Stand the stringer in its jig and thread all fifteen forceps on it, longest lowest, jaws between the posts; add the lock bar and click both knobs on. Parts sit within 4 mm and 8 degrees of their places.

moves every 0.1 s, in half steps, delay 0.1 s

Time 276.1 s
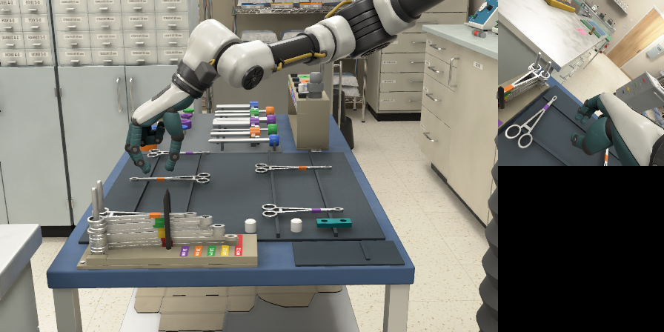C518 R461583510499600500400499498023t515527624i524566625m507566625r490540566l479540559e557531552

R503518578500592500500
R502518577500592500500
R503518578502592499500
R504518576500592497500
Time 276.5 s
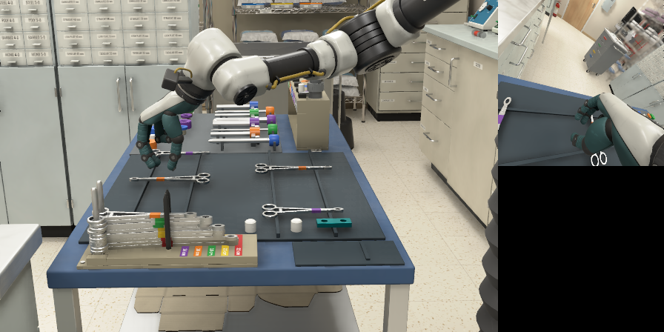C518 R461587525499600500415499553023t515527624i524566625m507566625r490540566l479540559e558538547

R504518576500592497500
R502518574502590499500
R503516566502580499500
R505514553500566500500
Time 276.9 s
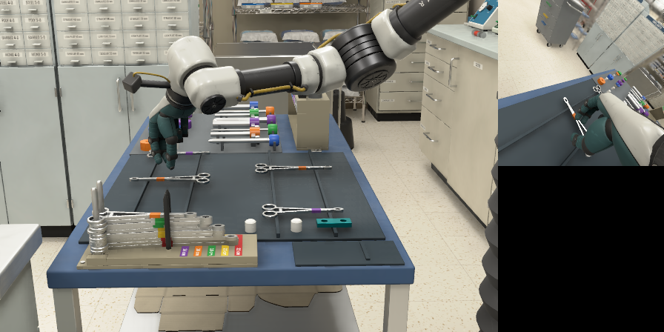C518 R461590538499600500452500588023t515527624i524566625m507566625r490540566l479540559e552543534

R506508535500546500500
R504502517500526500500
R504498505
hold
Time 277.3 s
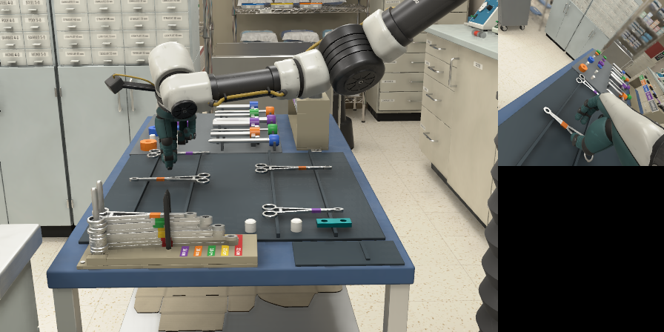C518 R461593548499600500489500599023t515527624i524566625m507566625r490540566l479540559e546542526

hold
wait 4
R502496499
hold
hold
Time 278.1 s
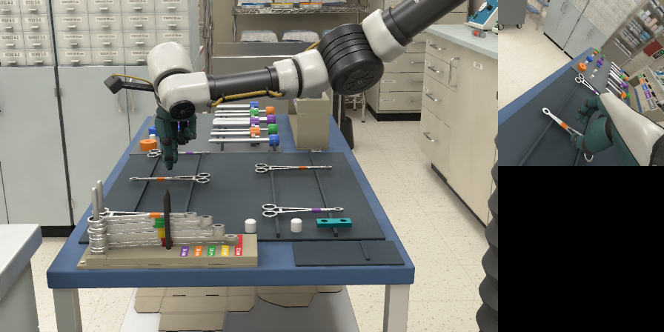C518 R461593548500600500491500600023t515527624i524566625m507566625r490540566l479540559e546542525

hold
R503500500
R503506500
R502520499
R500530497
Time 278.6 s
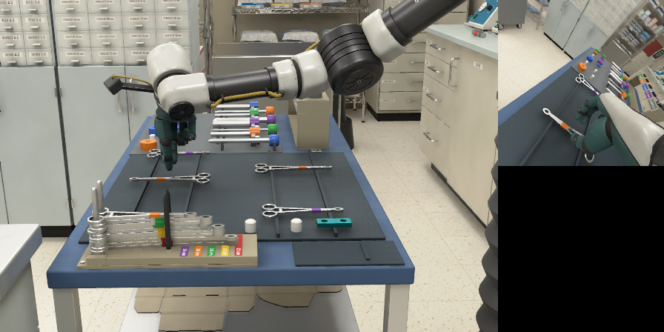C518 R461594548500600500491500600023t515527624i524566625m507566625r490540566l479540559e546542524

R502534496
R503530497500502500500
R504520499
R504510499
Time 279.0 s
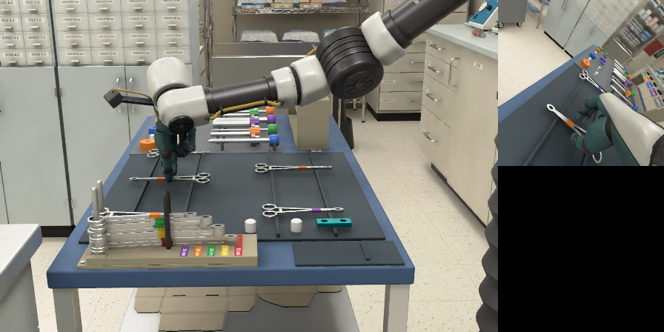C518 R461600548500600500492500600023t515527624i524566625m507566625r490540566l479540559e545543520

hold
hold
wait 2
Rt500505500i500497500m500496500
hold
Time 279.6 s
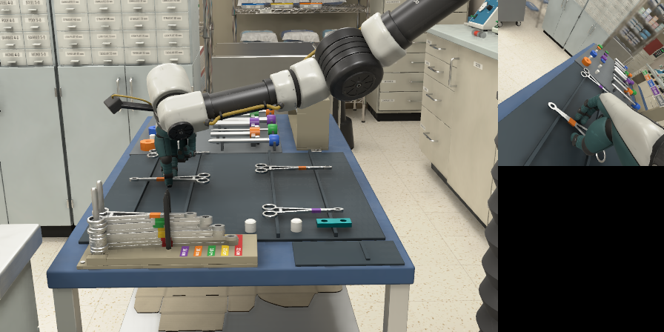C518 R461602548500600500492500600023t515527624i524566625m507566625r490540566l479540559e545543519

Rt500505500i500496500m500495500
Rt500505500i500496500m500495500
Rt499504500m500495500
Rt499504500i500496500m500495500
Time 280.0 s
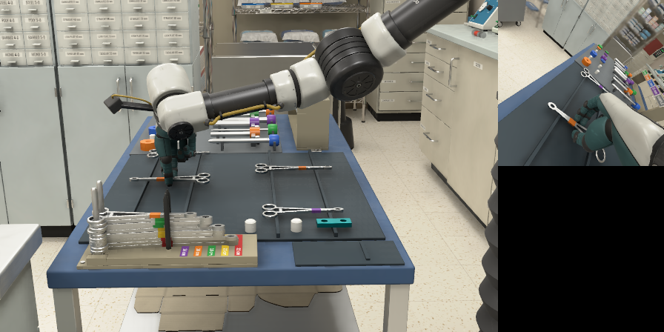C518 R461602548500600500492500600013t516533625i524562625m507561625r490540566l479540559e545543519

Rt499500500i500496500m499500500
Rm500501500
Rt500500499
Rt501509498m500496499r500500499
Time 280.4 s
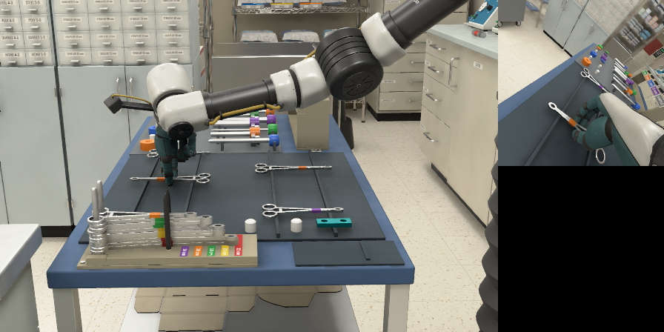C518 R461602548500600500492500600010t515534625i524558625m506559626r490540566l479540559e545543519

Rt502515495i499496498m499493497r500500497l500500498
Rt502518494i498494497m499491496
Ri498493497r500500497l501500497
R503492500t501515495m500491496r500500497
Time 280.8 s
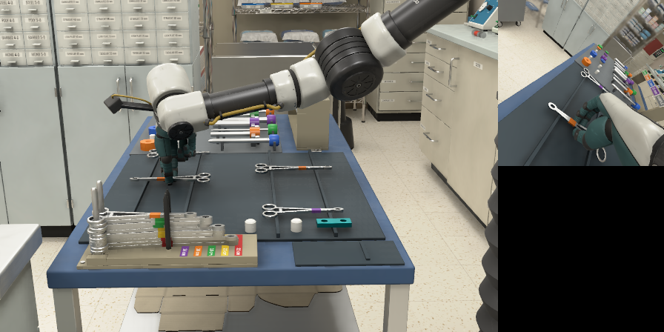C518 R461602548500600500492500600006t515537624i524558625m506558625r490540564l478540558e545543519

R502486499r500500497l501501498
R500472497500496500500r500500497l500501498
R496458493500490500500
R486450486500472500500r500501497l500500498
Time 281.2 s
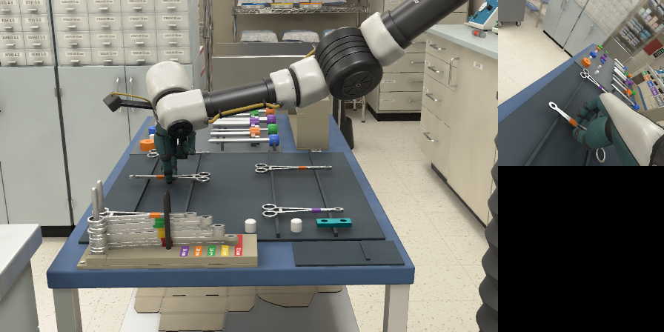C518 R461601548500600500492500600006t515537624i523558625m507558625r490540561l479540555e545543520

R474452475500454500500
R462458464500432500500r500501498l500501498
R456466451498418501500
R455472444498408501500r499501499l500501498
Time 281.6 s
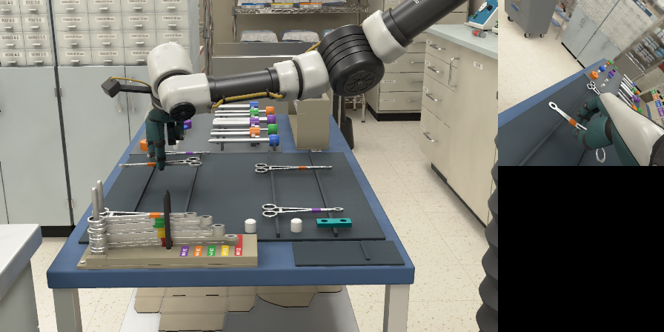C518 R456593544500600500466500594006t515537624i523558625m507558625r490541558l479541553e546542525

R457472440498408501500
R461472436500404500500
R469472435500406500500t500515495i499494498r500501499
R479474434498406501500
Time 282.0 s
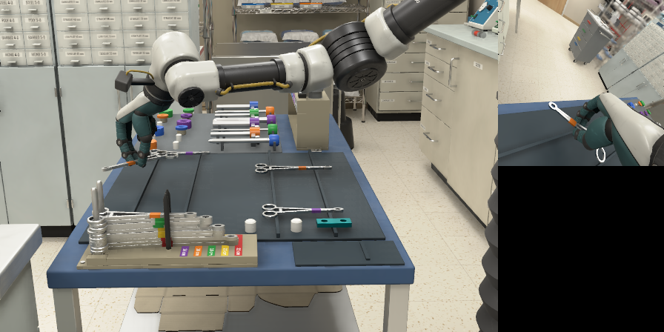C518 R447588533500600500419500559006t515537624i523558625m507558625r490542557l478542551e548541531

R485472436498406501500
R494472437498406501500
R501472439498406501500
R511474441497408500500
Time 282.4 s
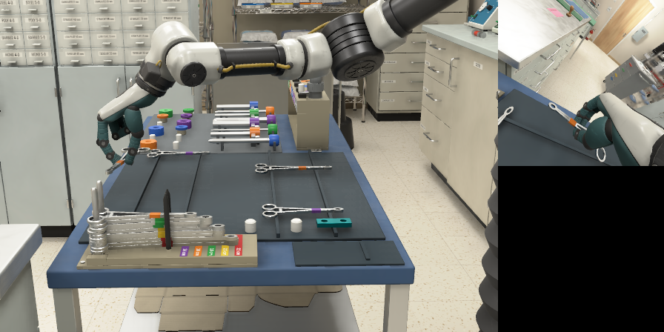C518 R444584521500600501400500503006t515537624i523558625m507558625r490542556l478542551e548537536

R519474448497408500500
R525472452497410500500
R532472457497408500500
R538472465499408498500
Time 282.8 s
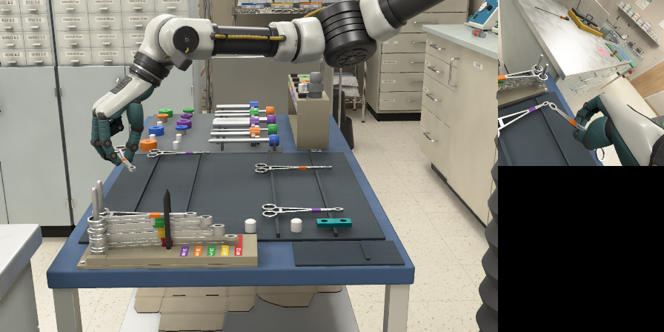C518 R446580512500600500415500447006t515537624i523558625m507558625r490542556l478542551e545532538

R544472468499406498500
R549472474499406498500
R553472479497406500500
R549476487499416498500
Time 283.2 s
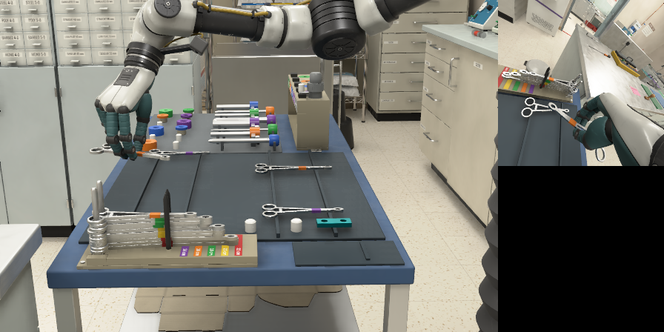C518 R453576506500600501459500409006t515537624i523557625m507558625r490542556l478542551e540528533

R543478492499430498500
R532484494500454497500
R521488498499474498500
hold
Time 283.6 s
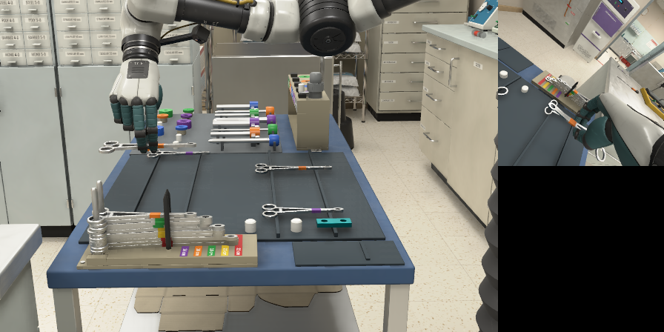C518 R460572504499600500504500400006t515537624i523557625m507558625r490542556l478542551e535525526

hold
hold
R507496499502500499500
hold
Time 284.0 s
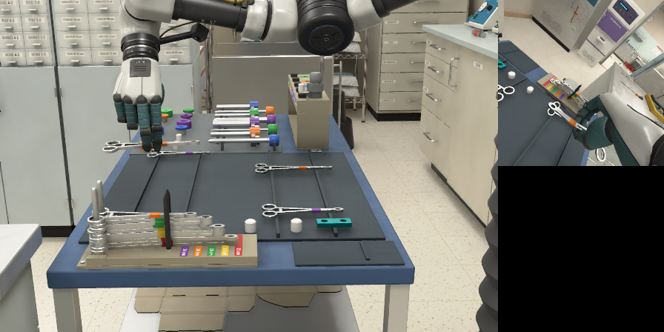C518 R461572504500600499508499400006t515537624i523557625m507558625r490542556l478542551e535524525

R505496496
R502494493
R502492477498500501500
R505490456
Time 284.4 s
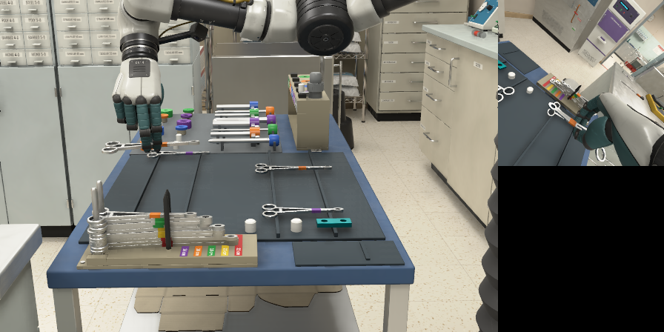C518 R460572503501600500508500400006t515537624i523557625m507558625r490542556l478542551e534524524

R507488431
R509486411501502502500
R509486399
R507486394
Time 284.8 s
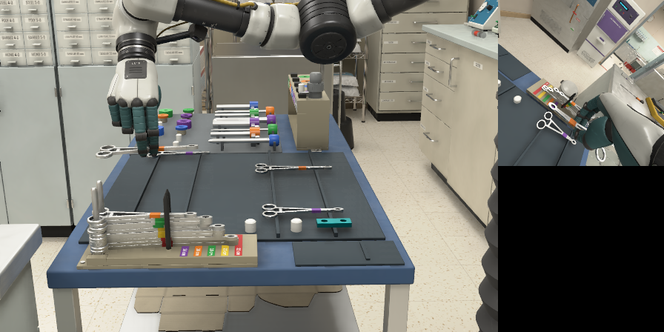C518 R461571490500600500508500400006t515537624i523557625m507558625r490542556l478542551e535527521

R504490400500502500500t500514495m499490495r500501500
R505502412
R505522435
R506548461
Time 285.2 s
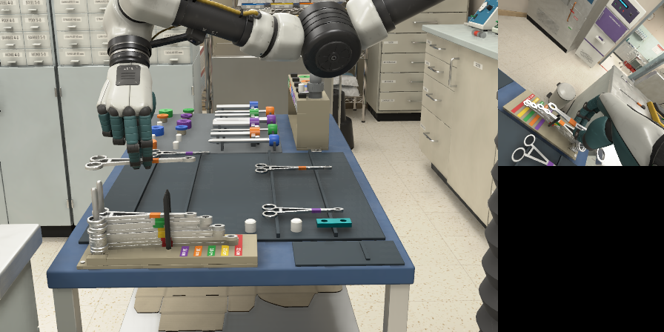C518 R461571473500600500507500400006t515537624i523557625m507558625r490543556l478542551e534531511

R504562481
R503568495
R503558500
R504542502
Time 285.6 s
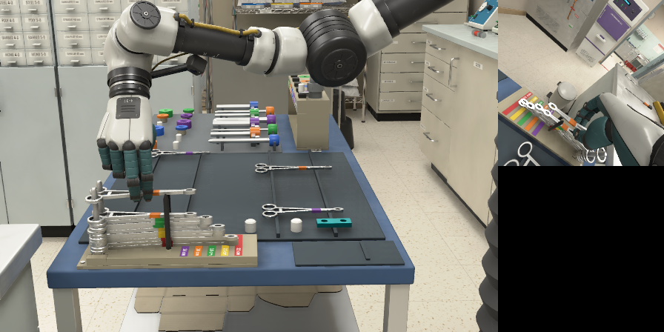C518 R461581469500600500507500400006t515537624i523557625m506558625r490543556l478542551e535534505

R506524500
R506510500
R504502499
hold
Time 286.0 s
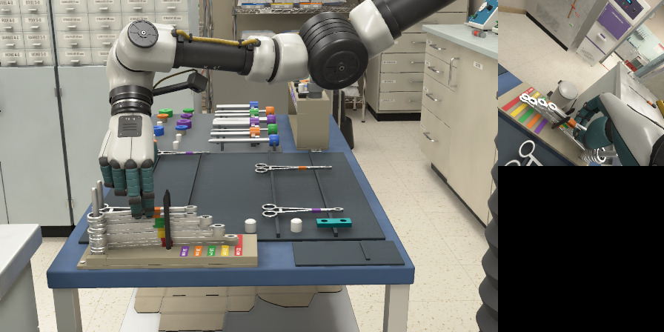C518 R461588469500600500507500400006t515536624i523557625m506558625r490543556l478542551e535535503

R503496500
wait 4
R506494500
hold
hold
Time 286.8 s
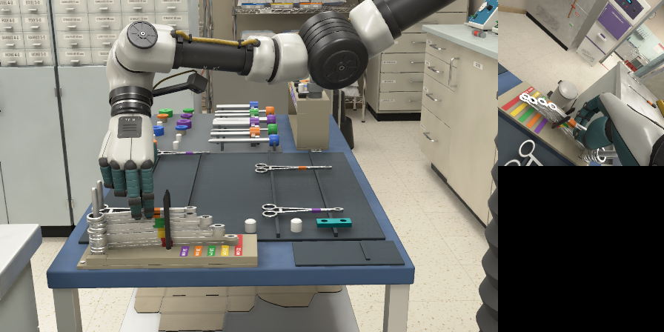C518 R461588469500600500507500400006t515536624i523557625m506558625r490543556l478542551e535535503

hold
Rt500511497i500496499m499493497
Rt500504499i500499500m500497499
Rt500499500i500501500m500501500
R504494499t500497500i500503500m500503500
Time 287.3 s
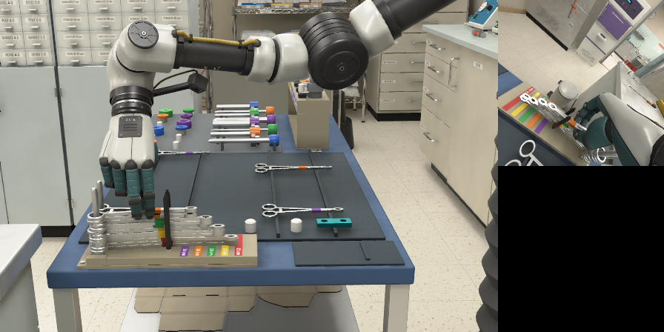C518 R461588469500600500507500400007t515536625i524558625m506558625r490543556l478542551e535535503

R504490499t500495500i500505500m500505500
R506482500t500492499i500508500m500508499r500498503l500498504
R505462503500498500500t500494500i500505500m500506500r500497504l500499503
R508444506500494500500i500503500m500503500r500498507l501498506
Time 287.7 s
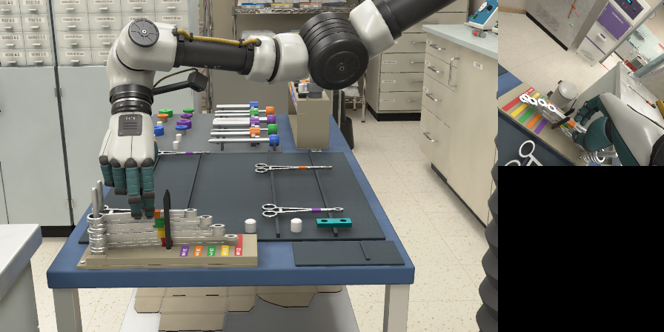C518 R462587469500600500507500400017t514531624i523563625m506564625r490543557l478541552e536535504

R515434518500484500500
R528442534500474500500t501500500r500500504l500500503
R546468558500466500500r500500502l500500502
R565502574500462500500r500500502l500500502
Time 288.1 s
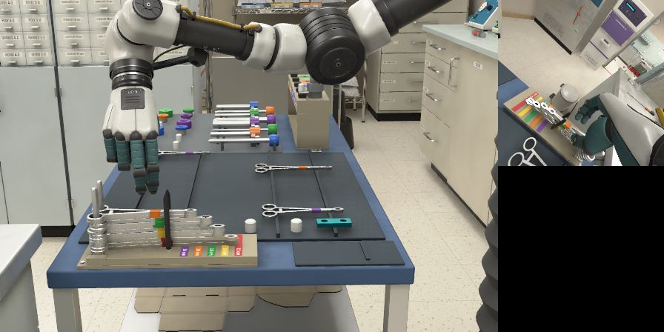C518 R464577472500600500515500401024t514527624i523566625m506567625r490540564l479539557e535534508

R578534586499466498500
R585552588499470498500
R586560587499476498500
R587558584500478500500
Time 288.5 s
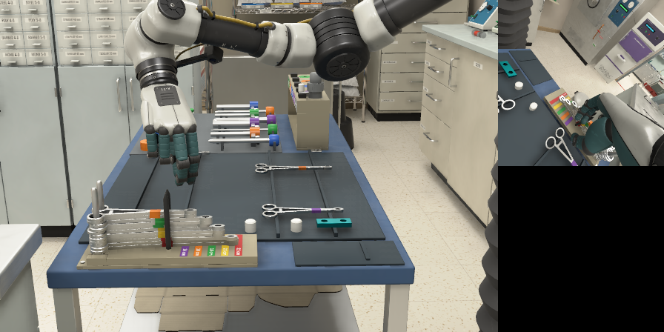C518 R476581487500600500537500407024t515527624i523566625m506567625r490540566l478539559e541535526

R577550576500482500500
R565538565502486499500
R545524543500492497500
R527512522499496498500
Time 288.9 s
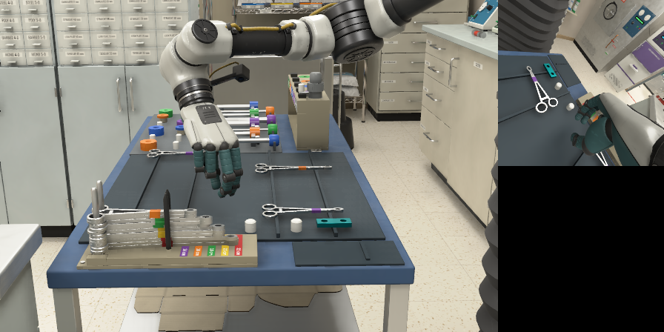C518 R490591502500600500548500412024t515527624i523566625m506567625r490540566l478539559e550531545

R511504507
hold
hold
hold
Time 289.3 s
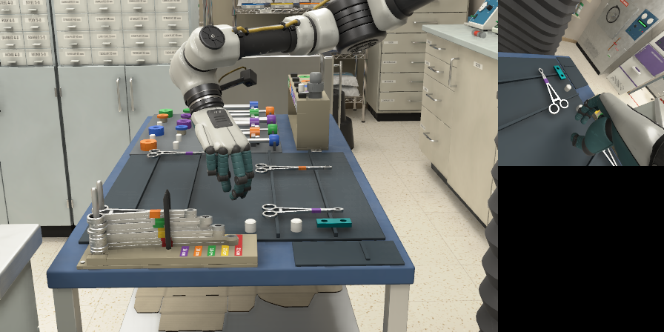C518 R493593505500600500550500413024t515527624i523566625m506567625r490540566l478539559e552528549

hold
R502498499
hold
hold
hold
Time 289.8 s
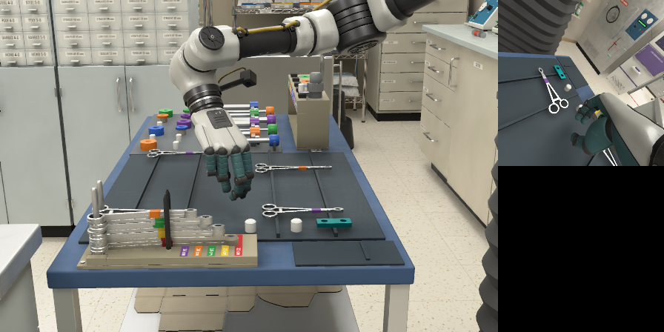C518 R493593504500600500550500413024t515527624i523566625m506567625r490540566l478539559e552529548

B500500499
B500500492
B500500477
B500499460
R503496500 B500499446
